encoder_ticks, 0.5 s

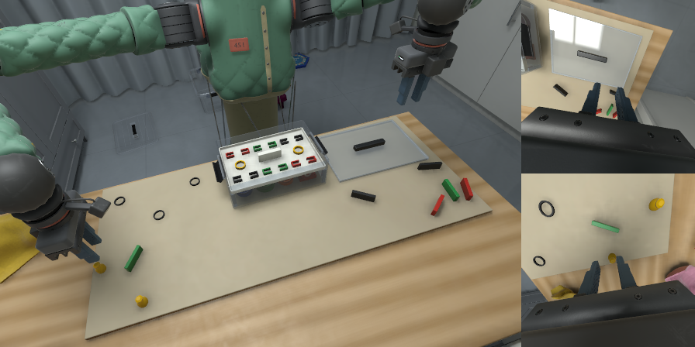R joints 112 61 -111 98 -80 86 -61, 784 -447 87, 0 1 -100, 100 9 0, 30. L joints 124 62 -110 123 108 -90 63, 613 299 183, 0 0 -100, -8 100 0, 28. Torso joints 443. Camera 1120 -128 587, -66 7 -74, 19 98 -8
3319,2746,780,3164,1138,3026,1360,30,3460,2759,794,3451,3277,1024,2762,28,443

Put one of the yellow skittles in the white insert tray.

3308,2750,777,3145,1128,3019,1337,30,3461,2759,794,3451,3278,1024,2762,28,443
